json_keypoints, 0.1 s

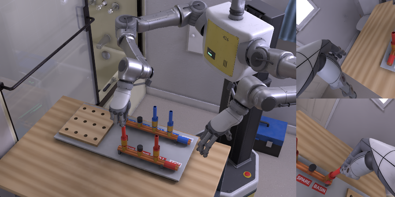R 706 110 205, 2 1 -100, 82 57 2, 0, tips 18 44 134, 18 55 136, 7 48 75, -11 44 66. L 521 457 306, 0 0 -100, -100 0 0, 104, tips 9 10 133, 25 -112 135, 6 -113 135, -11 -113 131. Base. Camera 1162 1071 1230, -39 -66 -64, -86 52 0
{"right": {"points": [703.7, 108.6, 325.0, 697.3, 104.1, 204.8, 713.7, 115.5, 205.2], "thumb": [17.5, 44.1, 133.8], "index": [17.9, 55.3, 135.5], "middle": [6.8, 47.6, 75.0], "ring": [-11.2, 44.3, 66.3]}, "left": {"points": [521.1, 456.7, 425.6, 459.4, 456.5, 305.6, 583.1, 456.5, 305.7], "thumb": [8.8, 9.9, 133.1], "index": [24.9, -112.5, 134.8], "middle": [6.5, -112.6, 135.3], "ring": [-11.4, -113.2, 131.3]}, "base": [0.0, 0.0, 0.000]}

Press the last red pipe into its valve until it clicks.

{"right": {"points": [704.5, 108.6, 302.4, 696.4, 103.0, 182.3, 713.2, 114.7, 182.4], "thumb": [22.4, 66.2, 124.8], "index": [22.9, 31.3, 124.5], "middle": [6.8, 47.6, 72.0], "ring": [-11.2, 45.3, 63.3]}, "left": {"points": [523.6, 457.3, 424.3, 461.4, 457.1, 304.4, 585.1, 457.1, 304.2]}, "base": [0.1, -0.1, 0.000]}
